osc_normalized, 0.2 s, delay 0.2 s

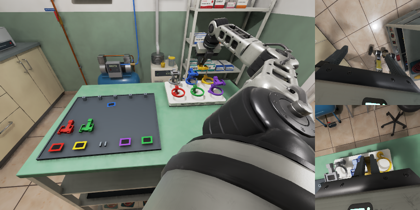R 290 -782 1011, 28 -33 -90, -77 -64 -1, 15. L 420 358 1068, 0 0 -100, 0 -100 0, 110. Base. Head -55 40. Camera 89 -70 1285, 44 -63 -64, -82 -57 0

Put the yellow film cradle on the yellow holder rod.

[-0.084, -0.066, -0.014, 0.000, 0.000, 0.000, 1.00, 0.000, 0.000, 0.000, 0.000, 0.000, 0.000, -1.00, 0.000, 0.000, 0.000, 0.000, 0.000]
